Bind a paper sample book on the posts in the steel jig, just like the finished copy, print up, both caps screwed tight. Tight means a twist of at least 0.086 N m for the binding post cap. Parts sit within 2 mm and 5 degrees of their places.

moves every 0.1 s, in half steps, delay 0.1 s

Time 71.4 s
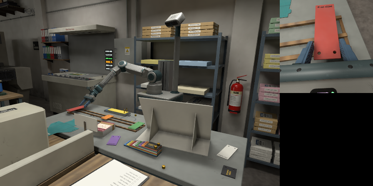C513 R373624647448556436422500563056e460540730

R600478471499546502500
R602482470501548502500
R603484468501550502500
R608488469500550500500e481586464
R609492468498550501500e453552439
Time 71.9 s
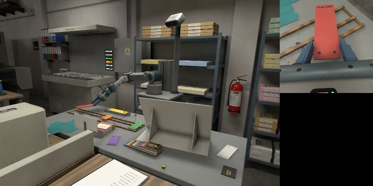C513 R399618640426556462454500589056e471571745

R609494468500550500500e419494407
R611494466500550500500e395454374
R609492466502548499500e395452347
R596494472502542499500e415460344
R581498477502534499500e430412339
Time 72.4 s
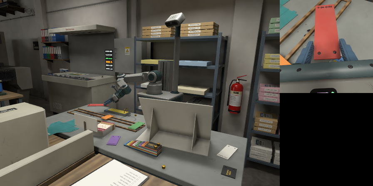C513 R427615633417556495495501600056e453571720

R569498480502530499500e447354326
R575494478502534501500e470332296
R590494474502542499500e502360277
R602496470500546500500e523408287
R604504472500546500500e538454314
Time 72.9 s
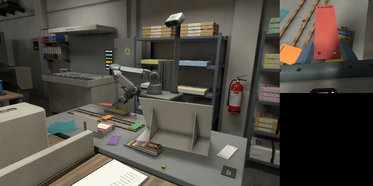C513 R448614628420556521525500597056e443541674

R591512476500540500500e541478353
R564518483500530500500e535486398
R536514489500518500500e524488439
R513510496e513492471
hold
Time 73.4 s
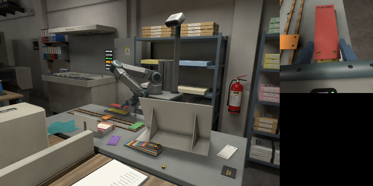C513 R468616623429555543552500585056e451534642

hold
hold
Re503492497
R498504501e508486491
R498510501e511486486
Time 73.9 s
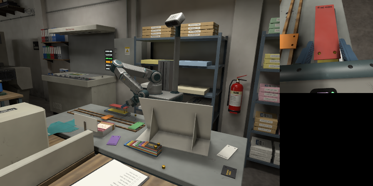C513 R468617623430556544553500585056e452533640

R498514501e510490485
R498522501e512492478
R500530500e518492468
R499536498e520494463
R499534498e521494465
